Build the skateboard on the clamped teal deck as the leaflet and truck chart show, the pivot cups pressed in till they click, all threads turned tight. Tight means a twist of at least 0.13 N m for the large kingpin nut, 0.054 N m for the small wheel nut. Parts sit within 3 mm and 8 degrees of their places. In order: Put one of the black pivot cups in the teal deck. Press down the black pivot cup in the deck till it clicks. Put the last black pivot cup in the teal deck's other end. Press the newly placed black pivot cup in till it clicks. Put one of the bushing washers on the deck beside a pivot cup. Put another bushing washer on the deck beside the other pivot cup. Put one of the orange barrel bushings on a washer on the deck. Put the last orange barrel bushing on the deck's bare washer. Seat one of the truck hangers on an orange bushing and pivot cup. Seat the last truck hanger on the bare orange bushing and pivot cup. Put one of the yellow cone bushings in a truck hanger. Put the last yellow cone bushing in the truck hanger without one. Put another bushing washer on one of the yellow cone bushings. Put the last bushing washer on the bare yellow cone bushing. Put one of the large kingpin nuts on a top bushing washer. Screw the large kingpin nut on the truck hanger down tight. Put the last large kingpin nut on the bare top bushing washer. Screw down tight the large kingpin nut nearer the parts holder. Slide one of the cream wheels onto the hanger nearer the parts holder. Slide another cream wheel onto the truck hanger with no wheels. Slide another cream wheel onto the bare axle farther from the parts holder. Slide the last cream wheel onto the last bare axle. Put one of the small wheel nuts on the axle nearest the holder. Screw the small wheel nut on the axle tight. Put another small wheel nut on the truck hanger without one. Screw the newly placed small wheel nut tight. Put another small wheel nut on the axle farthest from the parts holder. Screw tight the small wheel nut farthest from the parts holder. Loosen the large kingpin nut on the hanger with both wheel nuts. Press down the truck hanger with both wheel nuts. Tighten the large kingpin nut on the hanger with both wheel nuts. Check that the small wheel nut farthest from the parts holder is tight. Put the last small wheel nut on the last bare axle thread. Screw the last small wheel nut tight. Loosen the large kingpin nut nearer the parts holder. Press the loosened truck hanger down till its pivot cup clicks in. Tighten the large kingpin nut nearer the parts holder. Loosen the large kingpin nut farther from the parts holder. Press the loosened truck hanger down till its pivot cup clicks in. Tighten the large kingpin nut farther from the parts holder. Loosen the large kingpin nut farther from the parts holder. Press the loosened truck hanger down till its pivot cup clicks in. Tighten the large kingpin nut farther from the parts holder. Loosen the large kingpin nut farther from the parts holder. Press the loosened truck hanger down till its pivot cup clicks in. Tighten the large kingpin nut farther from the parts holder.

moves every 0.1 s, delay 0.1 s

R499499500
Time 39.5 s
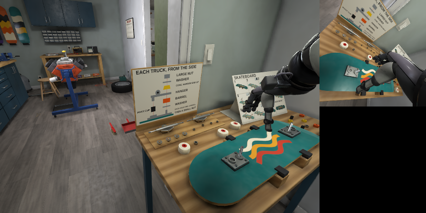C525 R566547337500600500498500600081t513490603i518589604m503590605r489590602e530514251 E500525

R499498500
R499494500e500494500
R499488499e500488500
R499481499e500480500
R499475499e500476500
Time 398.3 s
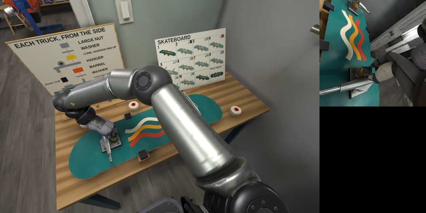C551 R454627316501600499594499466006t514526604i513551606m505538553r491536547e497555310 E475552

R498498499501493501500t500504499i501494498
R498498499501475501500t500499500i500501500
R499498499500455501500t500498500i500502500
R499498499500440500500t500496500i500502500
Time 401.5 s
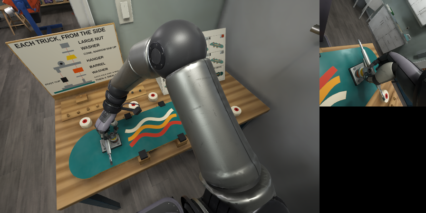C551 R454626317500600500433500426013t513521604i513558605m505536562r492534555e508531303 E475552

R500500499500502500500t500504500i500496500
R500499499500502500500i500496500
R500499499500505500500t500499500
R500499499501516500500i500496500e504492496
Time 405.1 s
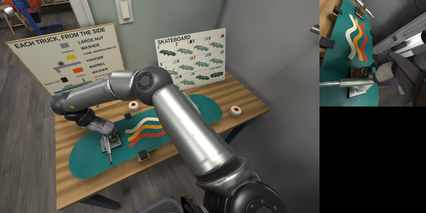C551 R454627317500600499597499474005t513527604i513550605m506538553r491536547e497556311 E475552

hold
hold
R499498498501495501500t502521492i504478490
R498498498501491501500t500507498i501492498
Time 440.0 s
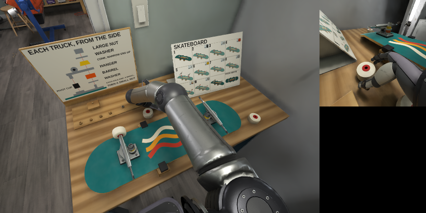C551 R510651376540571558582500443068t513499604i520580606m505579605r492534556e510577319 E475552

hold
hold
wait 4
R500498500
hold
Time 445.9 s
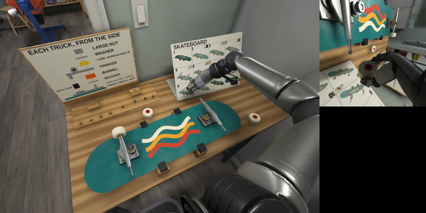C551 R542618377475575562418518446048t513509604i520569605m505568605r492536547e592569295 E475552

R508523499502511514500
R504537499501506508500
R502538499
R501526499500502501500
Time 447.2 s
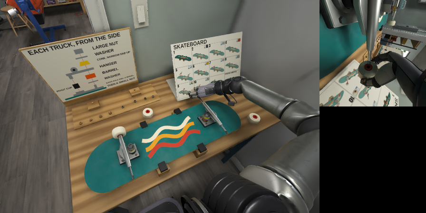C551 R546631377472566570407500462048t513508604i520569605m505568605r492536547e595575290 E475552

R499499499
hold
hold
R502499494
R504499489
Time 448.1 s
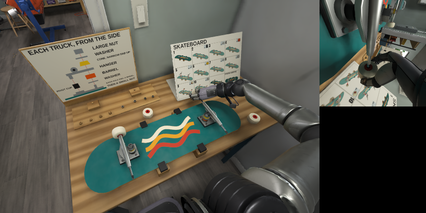C551 R547631374471565570407500462048t513508604i520569605m505568605r492536547e597578286 E475552

hold
hold
hold
hold
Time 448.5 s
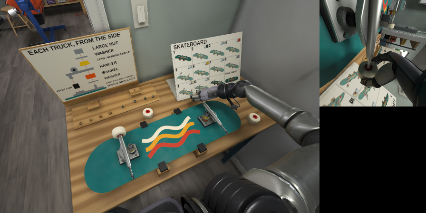C551 R547631372471565570407500462048t512508604i520569605m505568605r492536547e598579284 E475552

hold
hold
R501499493
R504499488
R506499483
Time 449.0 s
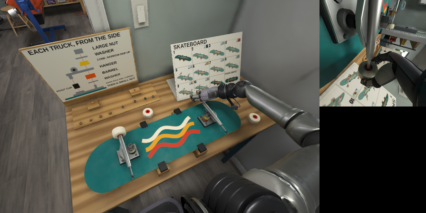C551 R548631371471565570407500462048t512508604i520569605m505568605r492536547e598580283 E475552

R506499482
R506499482
R506499484
R504499488
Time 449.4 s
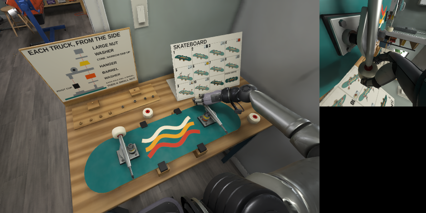C551 R550631366471565570407500462048t512508604i520569605m505568605r492536547e600583277 E475552

hold
hold
hold
hold
hold
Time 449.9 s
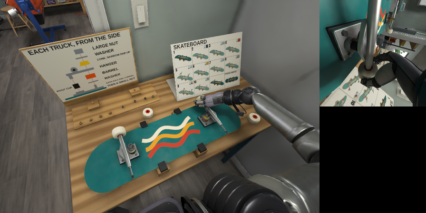C551 R551631363471565570407500462048t512508604i520569605m505568605r492536547e601585273 E475552

hold
R498499500
Rt502515499m499493498
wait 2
R498499499500498500500
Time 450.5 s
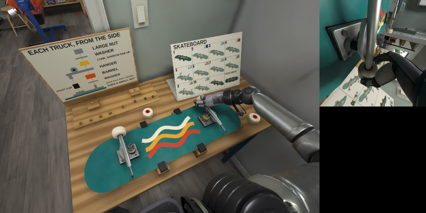C551 R551631364471565570407500462048t513508604i520569605m505567604r492536547e601585274 E475552

R497499499500496500500
R497500499
R496500498
hold
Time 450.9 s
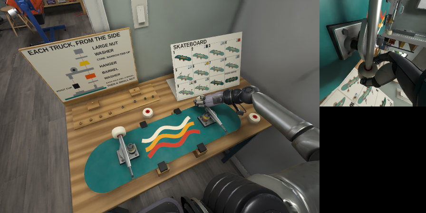C551 R550631363469565569409500459048t513507604i520568605m504567604r492536547e601584274 E475552

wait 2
Rt500512499i500496500m500496499
Rt500504500i500499500m500499500
Rt500499500i500501500m500501500
Rt500498500i500502500m500502500
Rt500498500i500504500m500504500
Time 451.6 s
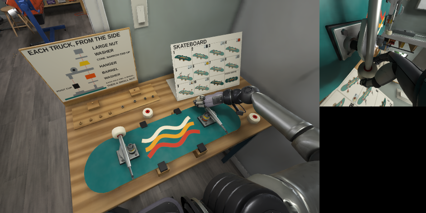C551 R550631363469565569409500459050t513505604i520568605m504567604r492536547e601584274 E475552

Rt500497500i500505500m500505500
Rt500493500i500510500m500510501r500499504
Rt500493500m501509501
Rt500497500r500500505
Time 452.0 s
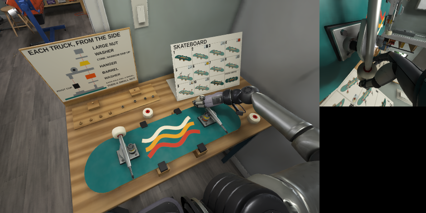C551 R550631363469565569409500459060t513501604i520573605m504572604r492536548e601585274 E475552

Rt500501500r500499505
R499496500m500501500
R499481500t500502500m500501500r500499503
R500465500
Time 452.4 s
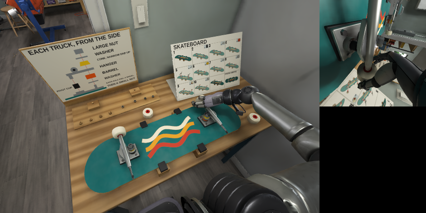C551 R550630363469565569409500459069t513498604i520579605m505579605r492534554e601584274 E475552

R502459499500501500500
R508465498500503500500
R519478496500509500500
R533489494499515500500
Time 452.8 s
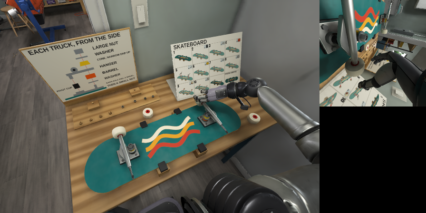C551 R551619363470565569408500460068t513499604i520579605m505579605r492534555e602584273 E475552

R547497492498521500500
R556502490498525500500
R561509490498527500500
R562517490498528500500
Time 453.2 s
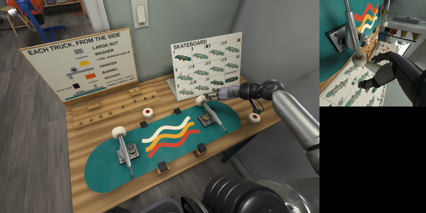C551 R565617361484566573402499480068t513499604i520579605m505579605r492534555e603587263 E475552

R562523490498528500500
R562526491498528500500
R563527491498528500500
R562527491498528500500
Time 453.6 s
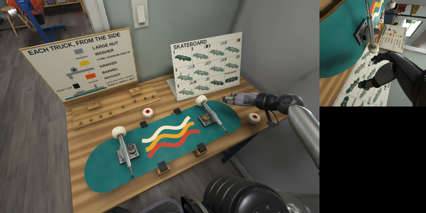C551 R587624358508568573401499512068t513499604i520579605m505579605r492534555e603589252 E475552

R562527491497528500500
R560526491497527500500
R552527493498523500500
R541526494499518499500
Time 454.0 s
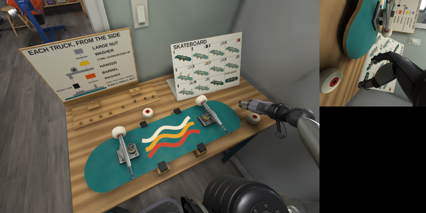C551 R609633355529570565409499542068t513499604i520579605m505580605r492534555e603589248 E475552

R524519497499511499500
R511510498
hold
hold
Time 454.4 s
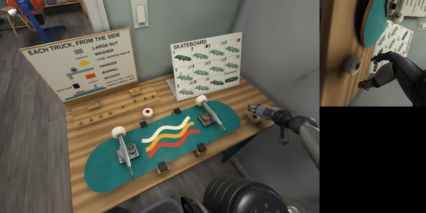C551 R620640353540571558417500556068t513499604i520579605m505580605r492534555e602590248 E475552

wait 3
R498499500
hold
hold
R499499499
hold
hold
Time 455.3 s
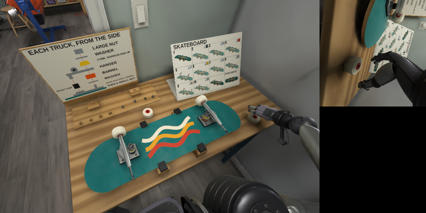C551 R620640353540571558418500557068t513499604i520579605m505580605r492534555e602590247 E475552

hold
R498510501
R498520501
R498526501
R498524501
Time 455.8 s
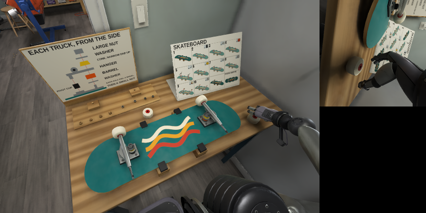C551 R620643353540571558418500557068t513499604i520579605m505580605r492534555e602591248 E475552

R498522500
R498519500
R499513500
hold
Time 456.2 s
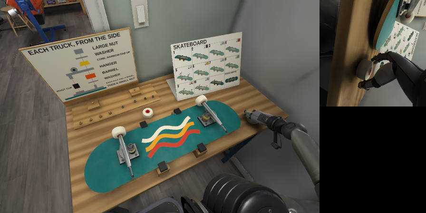C551 R620651353540571558418500557068t513499604i520579605m505580605r492534555e601596249 E475552

R499502500
hold
hold
hold
